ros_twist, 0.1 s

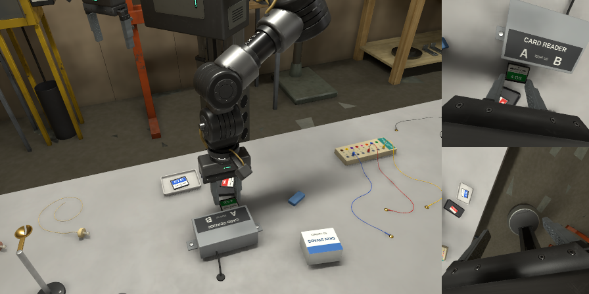R 455 39 318, 0 0 -100, 0 -100 0, 110. L 570 451 39, 4 4 -100, 75 -67 1, 42. Camera 1025 765 624, -64 -45 -62, -54 84 -5

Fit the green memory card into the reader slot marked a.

right_twist: {linear: {x: 0.000, y: 0.000, z: 0.000}, angular: {x: 0.00, y: 0.00, z: 0.00}}
right_gripper: {position: 0.110}
left_twist: {linear: {x: 0.000, y: 0.000, z: 0.000}, angular: {x: 0.00, y: 0.00, z: 0.00}}
left_gripper: {position: 0.030}
